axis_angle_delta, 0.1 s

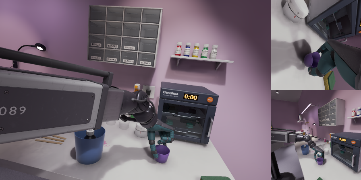R 667 106 37, 8 -35 -93, 97 23 0, 29, tips 15 12 122, 15 79 123, 7 33 79, -8 29 71, -17 30 62. Camera 288 -213 360, 57 80 -21, 82 -56 10

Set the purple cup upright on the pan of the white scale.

position: -0.6 2.3 2.4; rotation: -0.19 0.66 0.73 0.7; gripper: 1.3; thumb: 0.0 1.3 -0.2; index: 0.1 -1.1 -0.1; middle: 0.0 -0.1 -0.4; ring: 0.0 -0.1 -0.4; little: 0.1 0.0 -0.3
